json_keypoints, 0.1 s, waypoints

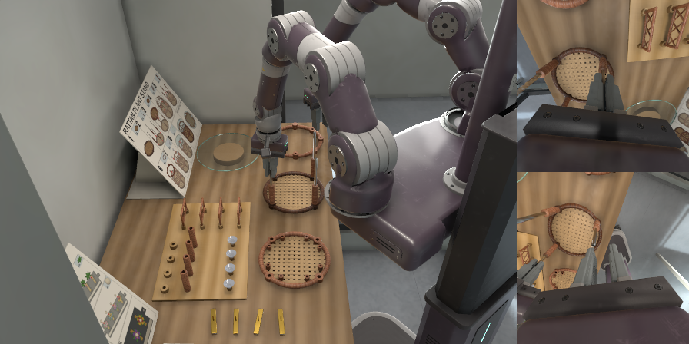R 452 -89 223, -1 -1 -100, -22 -97 1, 24. L 451 109 144, 0 0 -100, 82 57 0, 7. Base. Camera -391 744 1010, 63 -44 -63, -61 -79 -5
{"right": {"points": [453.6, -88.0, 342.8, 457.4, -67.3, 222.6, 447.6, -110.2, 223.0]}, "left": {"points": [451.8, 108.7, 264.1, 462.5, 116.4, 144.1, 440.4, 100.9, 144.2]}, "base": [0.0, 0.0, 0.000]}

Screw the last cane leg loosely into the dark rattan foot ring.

{"right": {"points": [463.4, -76.4, 336.3, 463.2, -54.1, 216.3, 463.1, -98.1, 216.3]}, "left": {"points": [451.7, 108.4, 261.3, 461.0, 107.0, 141.2, 441.2, 109.8, 141.3]}, "base": [0.0, 0.1, 0.000]}
